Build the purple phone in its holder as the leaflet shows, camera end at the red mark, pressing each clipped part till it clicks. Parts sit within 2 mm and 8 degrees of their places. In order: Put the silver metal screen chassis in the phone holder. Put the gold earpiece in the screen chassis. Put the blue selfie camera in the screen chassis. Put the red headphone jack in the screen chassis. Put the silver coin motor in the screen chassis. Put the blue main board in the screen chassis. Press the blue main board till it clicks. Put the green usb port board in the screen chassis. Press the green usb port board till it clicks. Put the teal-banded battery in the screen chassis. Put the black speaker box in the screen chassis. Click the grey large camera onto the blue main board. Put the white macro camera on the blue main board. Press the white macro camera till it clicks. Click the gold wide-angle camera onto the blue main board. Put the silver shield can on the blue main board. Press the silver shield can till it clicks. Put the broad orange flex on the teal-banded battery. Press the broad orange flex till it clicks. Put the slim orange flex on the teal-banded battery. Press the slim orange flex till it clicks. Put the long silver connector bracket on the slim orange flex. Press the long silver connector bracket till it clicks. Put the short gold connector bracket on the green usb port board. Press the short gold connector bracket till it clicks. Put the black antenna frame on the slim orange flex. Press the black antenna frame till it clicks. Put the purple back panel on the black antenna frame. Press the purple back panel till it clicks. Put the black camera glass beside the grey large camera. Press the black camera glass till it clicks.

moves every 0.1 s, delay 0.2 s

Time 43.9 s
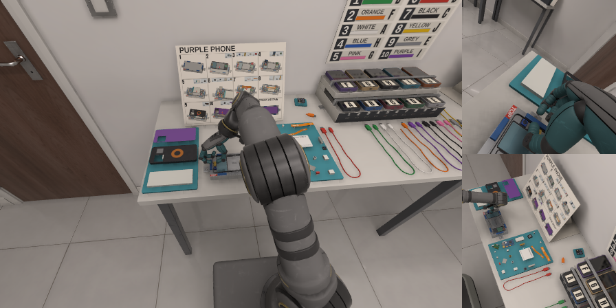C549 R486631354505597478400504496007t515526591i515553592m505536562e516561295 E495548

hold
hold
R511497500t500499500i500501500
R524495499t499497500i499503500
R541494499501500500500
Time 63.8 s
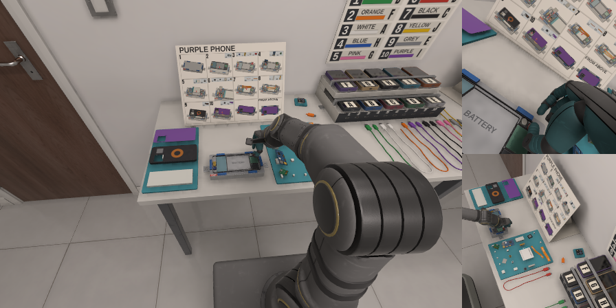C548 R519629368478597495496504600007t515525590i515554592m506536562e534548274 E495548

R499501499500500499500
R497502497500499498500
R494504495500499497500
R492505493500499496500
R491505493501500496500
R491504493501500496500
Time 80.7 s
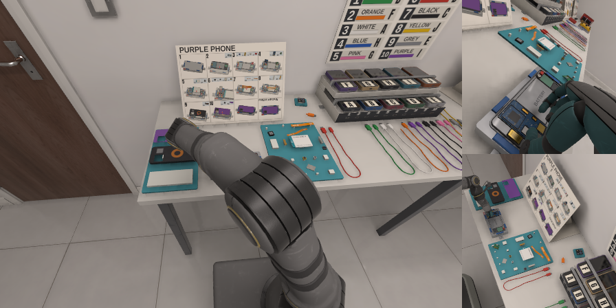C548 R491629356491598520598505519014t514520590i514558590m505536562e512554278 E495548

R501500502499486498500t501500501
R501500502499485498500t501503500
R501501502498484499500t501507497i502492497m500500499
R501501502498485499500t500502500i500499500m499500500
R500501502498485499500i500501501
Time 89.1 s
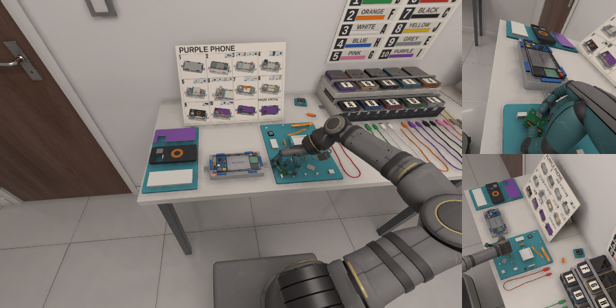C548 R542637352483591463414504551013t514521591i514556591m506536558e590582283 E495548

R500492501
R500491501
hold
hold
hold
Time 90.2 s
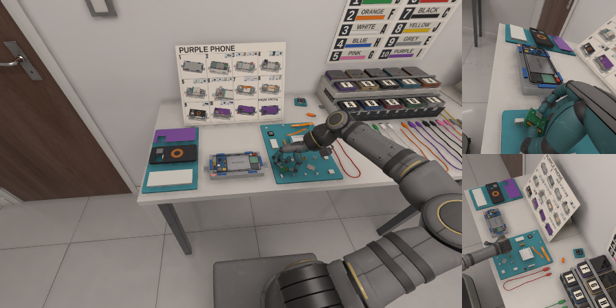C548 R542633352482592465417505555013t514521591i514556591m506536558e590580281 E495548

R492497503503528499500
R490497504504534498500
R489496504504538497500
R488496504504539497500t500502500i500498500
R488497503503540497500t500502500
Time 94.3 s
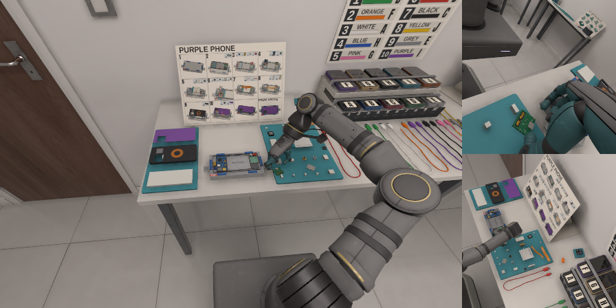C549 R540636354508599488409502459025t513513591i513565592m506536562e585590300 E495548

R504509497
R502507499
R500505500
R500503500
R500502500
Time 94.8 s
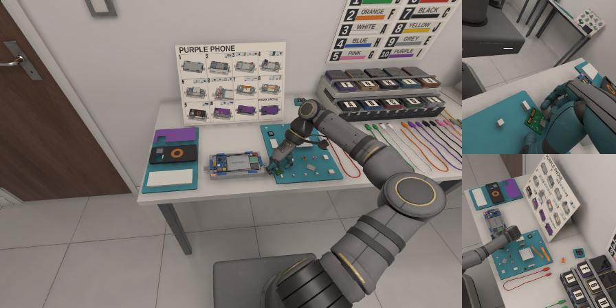C548 R540639353507599488408502460025t513513591i513565592m506536562e585589299 E495548

R500501500
Rt501502500i501497500
Rt501505500i501495500
hold
Ri500500499
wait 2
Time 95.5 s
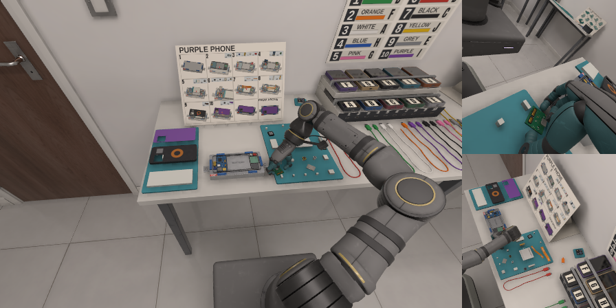C548 R539639353508599488408502460020t514517590i514563592m506536562e585590299 E495548

Rt501501500
hold
Rt501502500
Rt500503501
Ri500500501
hold
Rt500502500
Rt500502500
hold
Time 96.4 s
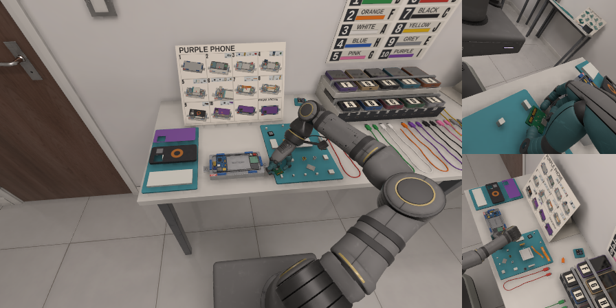C548 R540639353508599488408502460017t514521590i514564592m506536562e585590299 E495548

Rt500498500i500499500
Rt500500499i500496499m500500498
Rm500500497
Rt500502500
Rt500501500m500500497
Rt500501500i501497499m500500497
hold
Rm500500498
hold
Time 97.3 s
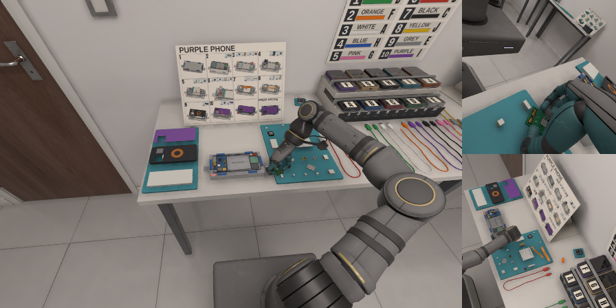C548 R539639353507599488408502460015t514522590i514562591m506537557e586590299 E495548

hold
Rt500498500i500498499m500500501
Rt499495501i499501500m500500504
Rt499492501i499503500m500500505
Rt499492501m500500505
hold
Rt499495500
R500498500
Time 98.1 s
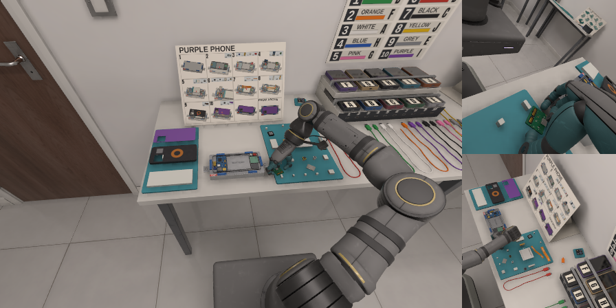C548 R540639353508599488408502460024t513514590i513565591m506536562e585590299 E495548

R500496501t500496500
R500491502t500498500
R498488504t501501500
R498487505t501502500
R497489506t501502500
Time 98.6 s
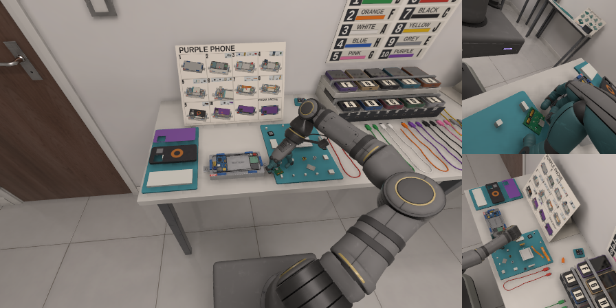C549 R540637353507599488408502460027t513512590i513565591m506536563e586590299 E495548

Rt500501500
hold
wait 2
R501501499
R501504498
R502507496500500501500
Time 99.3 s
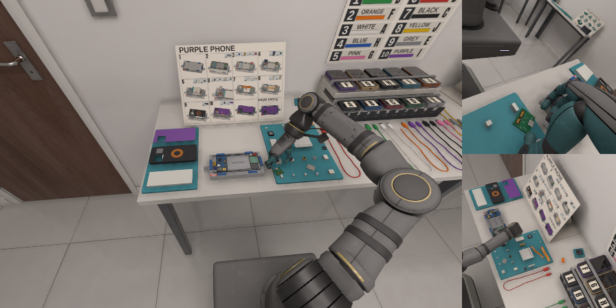C549 R540635355507599488408502460025t514513590i513565591m506536563e585589300 E495548

R502509495
R503509495
R502509497
R501508499
R500506500
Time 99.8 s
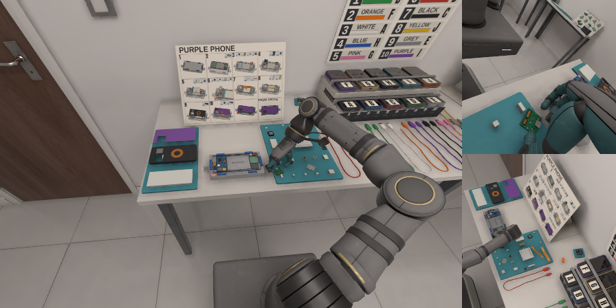C549 R541638353507599488408501460025t514513590i513565591m506536563e586591298 E495548

hold
R500501500
R500501500t500502500i500497500
Rt500504500i501495500
hold
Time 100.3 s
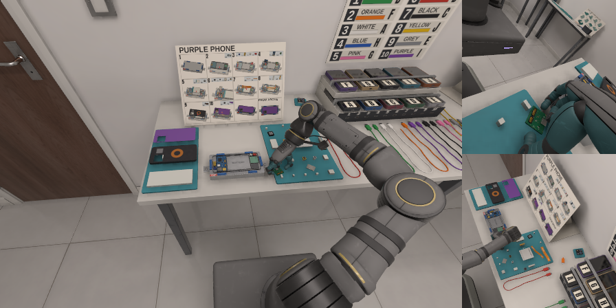C548 R540639353507599488408501460025t514513590i513565591m506536563e586590299 E495548

Rt500504500i500499500
hold
Rt500502500i500501500
Rt500502501
hold
Rt501503501
hold
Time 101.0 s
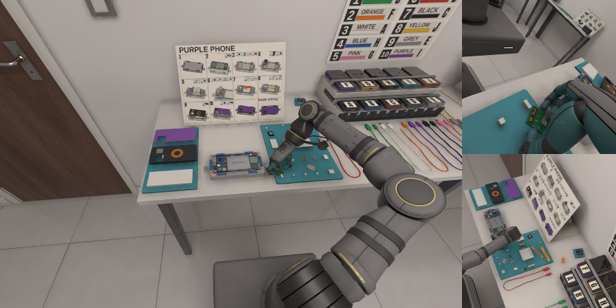C548 R540639353507599488408501460019t514519590i514564592m506536563e586590299 E495548

Rt501503500
hold
Rt500503500
hold
Rt500499500i500498499
Rt500501500i500496499m500500498
Rm500500497
hold
Rm500500497
Rm500500497
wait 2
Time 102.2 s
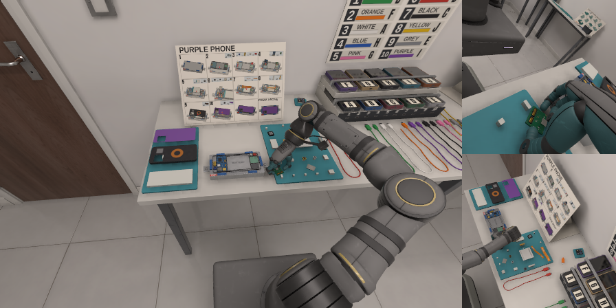C548 R540639353507599488408501460018t514519590i513563591m506537558e586590299 E495548

R499501500m500501498
R498501499
R497500499
R496500499i500497499
Rt500502500
Ri500498500
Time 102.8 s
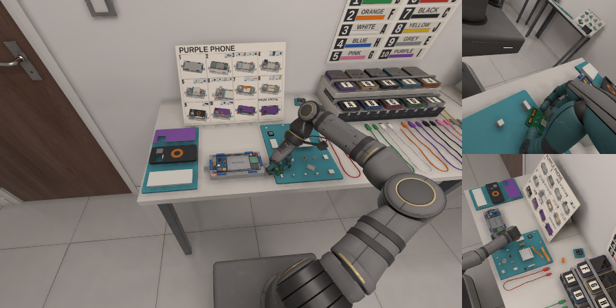C548 R539639353507599488408501460017t514520590i514561591m506538556e586590299 E495548

Rt500502499
hold
Rt500502500i500499500
Ri500498500
Rt500503500
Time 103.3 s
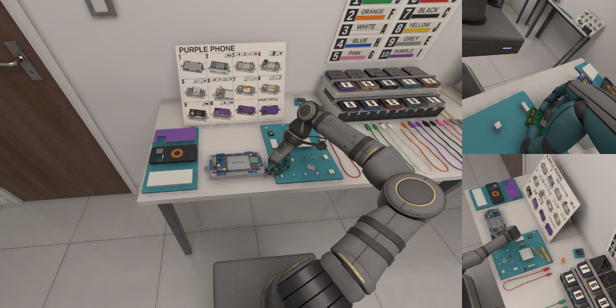C548 R538639353507599488408501460015t514521590i514559591m506538556e585590299 E495548

hold
Ri500497499
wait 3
R500499500
R500497500
R500493500
R500489500
R500491500
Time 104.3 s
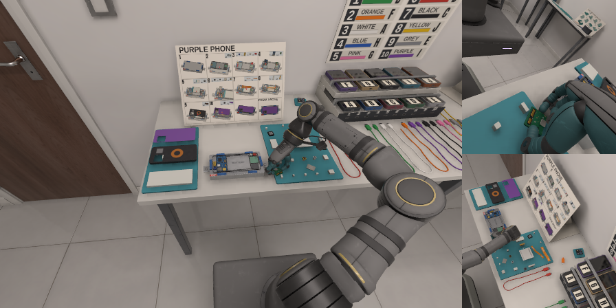C549 R540640352507599488408501460014t514521591i514559591m506538556e586591298 E495548

hold
hold
R500499501
hold
hold
R500496500
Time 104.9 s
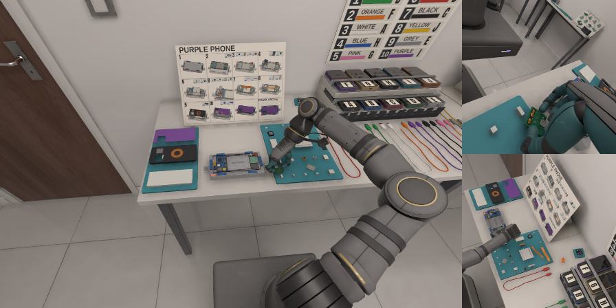C548 R538636353507599488408501460014t514521591i514559591m506538556e585588299 E495548

R500493500500501500500
R498493501500506500500
R496495502499512501500
R494497504499520501500
R492496505499526502500
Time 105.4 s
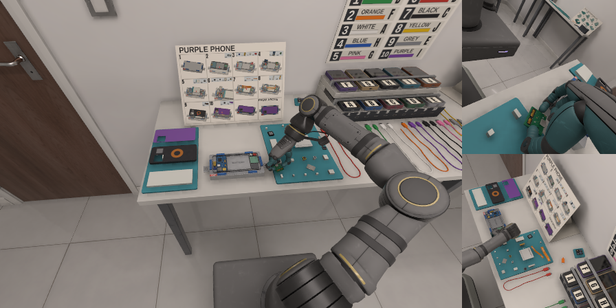C549 R539635353505599487405501469014t514521591i514559591m506538556e586589297 E495548

R490496505499532502500
R489496505500535503500
R488496506500537503500
R488496506500538503500
R488497506500538503500
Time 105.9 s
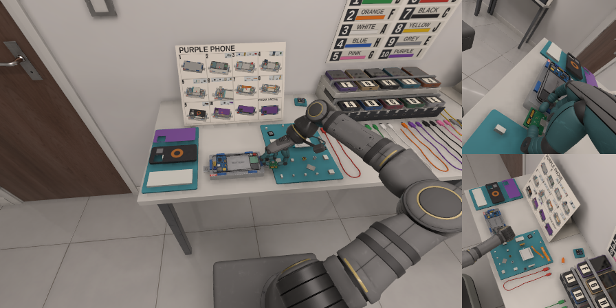C549 R534633355496599486401498514014t514521591i514558591m506538556e589584288 E495548

R488498506500538503500
R488498506501538503500
R488499505501538502500
R488499505502538502500
R488500505502538502500
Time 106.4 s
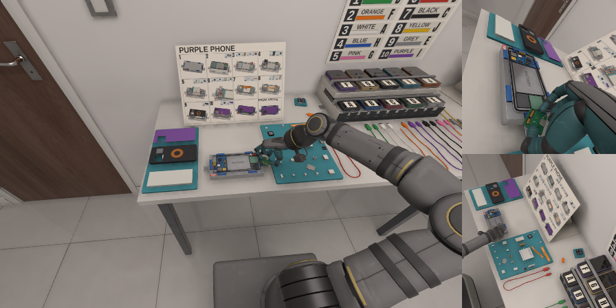C548 R526631359484599493430494571014t514521591i514558591m506538556e584570276 E495548

R487500505502537502500
R487500505502537502500
R488500505502534502500
R490501504502530501500
R492502504502523501500
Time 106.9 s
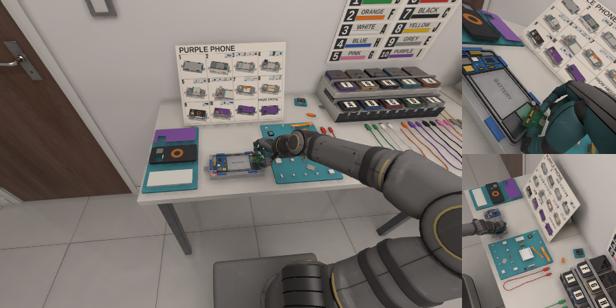C548 R521630361481598505475491596014t514521591i514558591m506538556e560552268 E495548

R494504503501517501500
R497505502
R499505501500504500500i500498500m500499501
hold
hold
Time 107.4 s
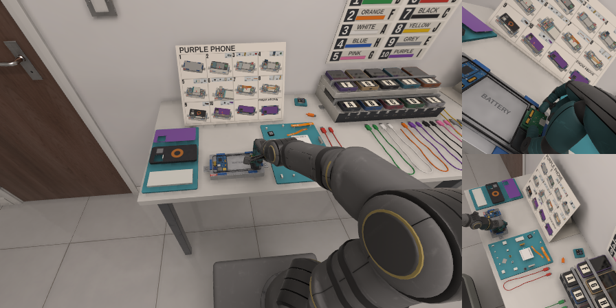C548 R519632362482598511499489599014t514521591i514559591m506537556e544548266 E495548

hold
R501499501500497505500
R502499501500495511500
R502501501499493515500
R502503500498493516500
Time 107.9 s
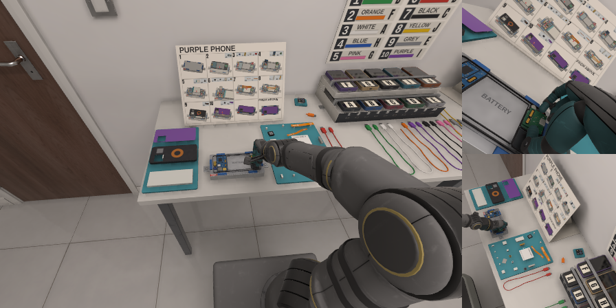C548 R519632362474596510497488599013t514522590i514559592m506537556e549548267 E495548

R501504500498495512500
R501504500
hold
hold
hold
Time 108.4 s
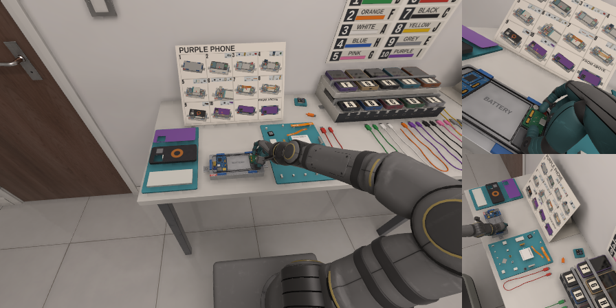C548 R519633362461592507493489599013t514522590i514559592m506537556e564554270 E495548

hold
Rt500501500i500499500
Rt500499500i500501500
hold
Rt500497500i500502500
Rt499495500i499504500m500500502
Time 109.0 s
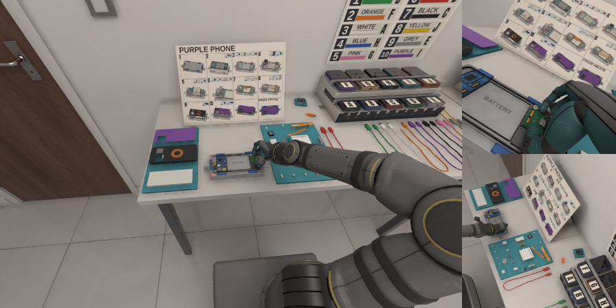C548 R519633362462592507493489599014t514522591i514559592m506537556e564554270 E495548

Rm500500504
Rt500497500
Rt500498500i500502500
Ri500501500
hold
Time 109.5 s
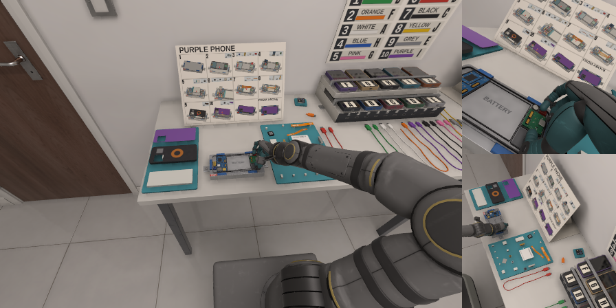C548 R519633362462592507493489599021t514516590i513564592m506536560e564554270 E495548

R500499501
R500497501
R502494501
R504491500m500500501
R506490501
R506491501m500500502
R505495501
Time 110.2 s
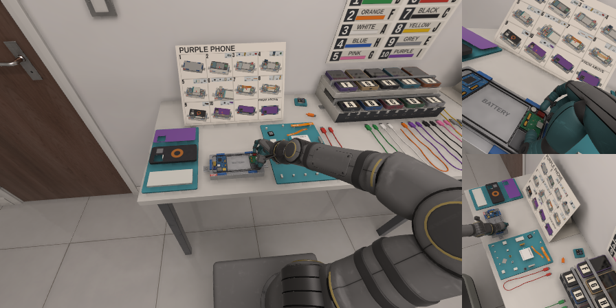C548 R519631362462592507493489599022t514516590i513564592m506536561e564554268 E495548

hold
hold
hold
R500500501500496498500t501505500i501495500
R499500501500492496500t501511500i501489500
